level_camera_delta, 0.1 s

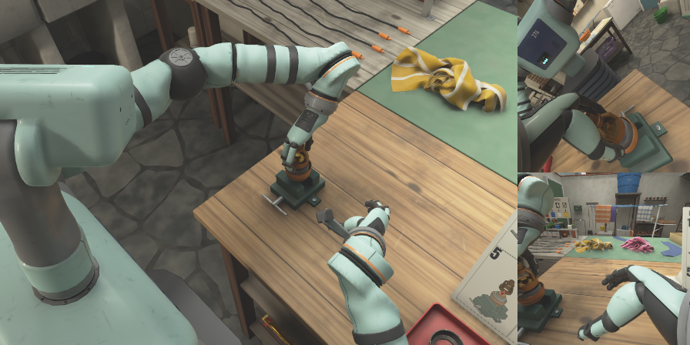R 126 709 461, -34 71 61, 88 0 48, 72, tips 12 -3 104, 18 81 105, 4 81 105. L 38 725 625, -1 100 1, 62 0 78, 52, tips 13 -7 104, 18 -71 105, 3 -71 106. Base. Camera 839, -5 78 63, 100 6 0

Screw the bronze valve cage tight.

R500500500500500500501t500499500i500500500m500500500 L499501500500449499499t501500500m500500500 B500500500
